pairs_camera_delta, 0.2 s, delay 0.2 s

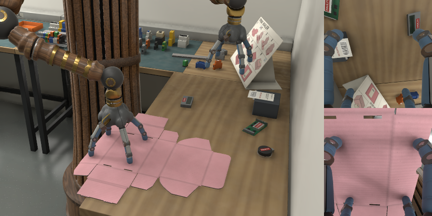R -170 143 1472, 2 88 47, -46 -41 79, 195, tips 0 -112 178, 109 2 179, 1 110 179, -113 0 178. L 307 -212 1729, -3 87 49, -93 15 -32, 195, tips 0 110 179, 110 0 179, 0 -110 179, -110 0 179. Base. Camera 1707, 2 -87 -49

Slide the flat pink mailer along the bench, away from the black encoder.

R: position x=-6 y=+4 z=+6 rotation rx=+1.1 ry=-1.0 rz=+1.7 grip=-9 thumb thumb_x=+0 thumb_y=+12 thumb_z=+4 index index_x=-1 index_y=-1 index_z=+1 middle middle_x=+0 middle_y=-1 middle_z=+1 ring ring_x=+12 ring_y=+3 ring_z=+4 | L: position x=+0 y=+0 z=+0 rotation rx=+0.0 ry=+0.0 rz=-0.1 | base forward=+0 left=+0 turn_left=+0.0
